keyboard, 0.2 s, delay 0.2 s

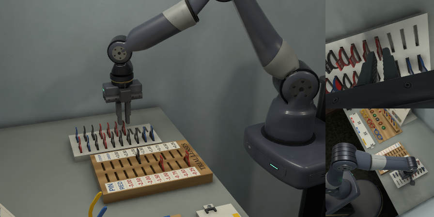R -119 545 1117, 0 100 0, 95 0 32, 13. Camera 609, 0 41 91, 100 0 0

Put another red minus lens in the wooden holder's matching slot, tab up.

> d1 s1
